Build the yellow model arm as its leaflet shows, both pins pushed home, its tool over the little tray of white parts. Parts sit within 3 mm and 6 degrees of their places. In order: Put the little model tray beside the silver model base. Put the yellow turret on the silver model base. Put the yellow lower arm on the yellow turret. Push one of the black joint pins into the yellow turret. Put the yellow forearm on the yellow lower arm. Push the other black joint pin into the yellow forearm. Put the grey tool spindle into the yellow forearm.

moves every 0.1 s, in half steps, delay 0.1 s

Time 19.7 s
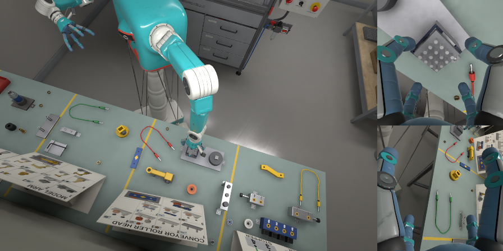C565 R376689459571552452442503419126t500427623i572500623m500572623r428500623e357687549 L524741336500600499473499404086t500550623i550500623m500450623r450500623e519617345

L408490496490476502500
L395504497490472504500e497512492
L393512502490470504500
L393516507489470506500
L391516512491470507500
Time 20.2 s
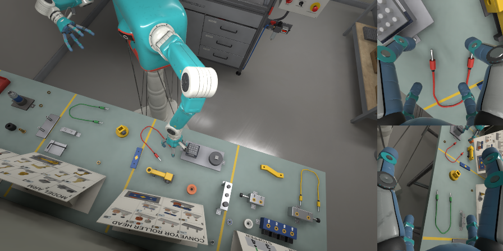C565 R375689459571552452442503419126t500427623i572500623m500572623r428500623e357686549 L497741336499599490497490401086t500550623i550500623m500450623r450500623e518617345

L393514518492470508500
L396514521490470509500
L396512525490470509500
L395508532492470509500
L399506538492470509500
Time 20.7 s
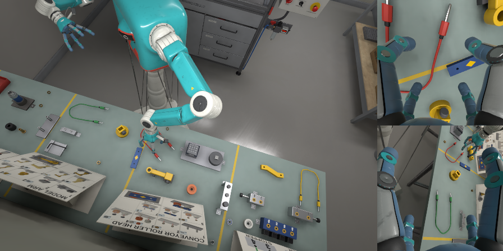C565 R376689459571552452442503419126t500427623i572500623m500572623r428500623e357687549 L468745341496598481526483405086t500550623i550500623m500450623r450500623e528646343

L401504545491468511500
L404500548492468514500
L406498553494470515500
L410494559494470515500e414590514
L415492562494472515500e410578518
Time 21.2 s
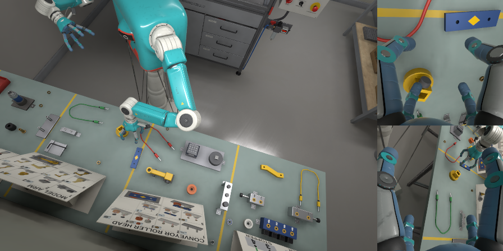C565 R376689459571552452442503419126t500427623i572500623m500572623r428500623e357686549 L441746354491596473554482418086t500550623i550500623m500450623r450500623e516680345

L424494561494474515500
L444502550495480511500
L469512528495488507500
L486514512496496505500
L497508503
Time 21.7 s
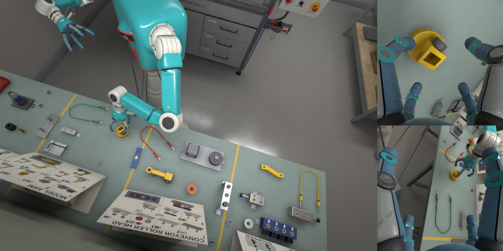C565 R375689459571552452442503419126t500427623i572500623m500572623r428500623e357687549 L425747366488593466570484431086t500550623i550500623m500450623r450500623e497697351

hold
hold
hold
L501506498508500492500t500495500i495500500m500504500r504500500
L500518496515500485500
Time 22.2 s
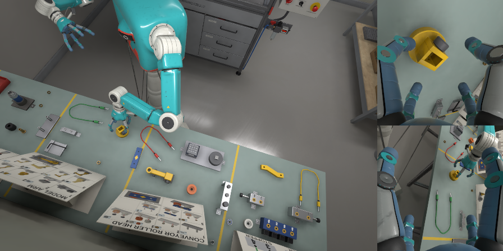C565 R376689459571552452442503419126t500427623i572500623m500572623r428500623e357687549 L425748366488593466570484430086t500550623i549500623m500450623r450500623e497698351

L498522495516500483500m500504500r505500500
L498526495514500482500t500496500i495500500m500505500r505500500
L499530497509500489500t500495500i495500500m500505500r505500500
L501532498504500495500i495500500m500505500r505500500
L502520501t500495500i495500500m500505500r505500500
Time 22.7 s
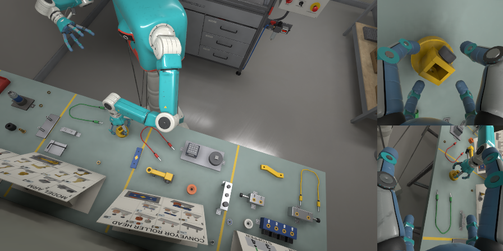C565 R375689459571552452442503419126t500427623i572500623m500572623r428500623e357687549 L425756365501597477568483428072t500542623i542500623m500457623r457500623e492699352

L502506501t500495500i495500500m500505500r505500500
Lt500495500i495500500m500505500r505500500
Lt500495500i495500500m500505500r505500500
Lt500495500i495500500m500506500r506500500
Lt500495500i494500500m500506500r506500500
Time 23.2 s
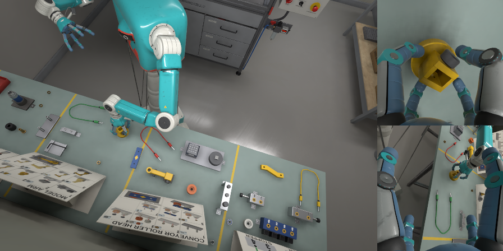C565 R376689459571552452442503419126t500427623i572500623m500572623r428500623e357687549 L425758365501597478568483428058t500535623i536500624m500464624r464500624e492699353

Lt500495500i494500500m500506500r506500500
Lt500494500i494500500m500506500r506500500
Lt500497500i494500500m500506500r506500500
Lt500500499i494500500m500501500r506500500
Lt500500499i494500499m500501499r506500499
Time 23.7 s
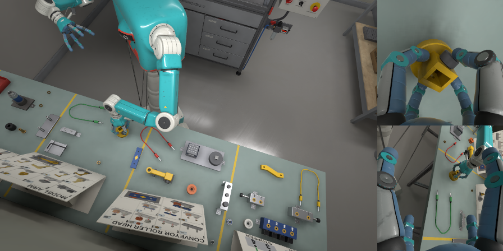C565 R376689459571552452442503419126t500427623i572500623m500572623r428500623e357687549 L425758365501597478568483428048t500530624i527500624m500469624r472500624e492699353

Li494500500r506500500
Li494500500r501500500
Lt500491497i488500495m500514495r512500495
Lt500483494i477500488m500526490r524500488
Lt500476489i469500480m500533483r533500480
